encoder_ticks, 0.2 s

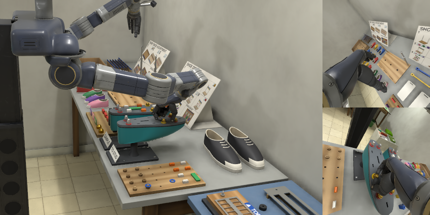R joints 10 81 -88 43 119 -101 -113, 497 -41 154, -4 3 -100, -85 53 5, 5, tips 17 32 107, 18 62 108, 7 43 74, -10 40 66, -21 39 59. L joints 56 100 -57 54 44 -104 53, 540 560 428, -1 0 -100, -34 -94 0, 96, tips 15 12 123, 21 -106 124, 4 -106 125, -13 -107 122, -28 -104 102. Torso joints 644. Base. Camera -42 -1451 753, 33 88 -33, 94 -33 6
2157,2966,1047,2540,3399,904,768,5,17,32,107,18,62,108,7,43,74,-10,40,66,-21,39,59,2688,3187,1398,2666,2545,868,2655,96,15,12,123,21,-106,124,4,-106,125,-13,-107,122,-28,-104,102,644,0,0,2048

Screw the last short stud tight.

2168,2964,1050,2553,3400,916,791,6,17,32,106,18,60,107,7,43,74,-10,40,66,-21,39,60,2688,3187,1398,2667,2545,867,2655,96,15,12,123,21,-106,124,4,-106,125,-13,-107,122,-28,-104,102,644,0,0,2048
